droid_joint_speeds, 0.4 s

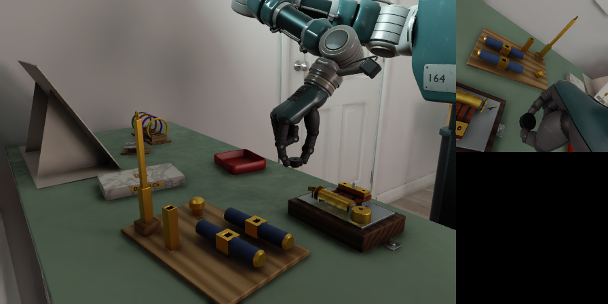R joints 115 44 -125 138 -128 78 -65, 430 -108 929, 0 1 -100, 97 -24 0, 12, tips 15 28 124, 16 64 125, 7 45 63, -10 43 56, -22 42 51. Torso joints 659. Base. Camera 905 354 1143, -55 -79 -29, -82 58 -2

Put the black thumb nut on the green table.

[-0.38, -0.10, -0.15, -0.17, -0.32, 0.12, 0.41, 1.00, -0.002, -0.010, 0.005, -0.003, 0.012, 0.006, 0.000, 0.000, 0.000, 0.000, 0.000, 0.000, 0.000, 0.000, 0.000, -0.001, 0.000, 0.000, 0.000]
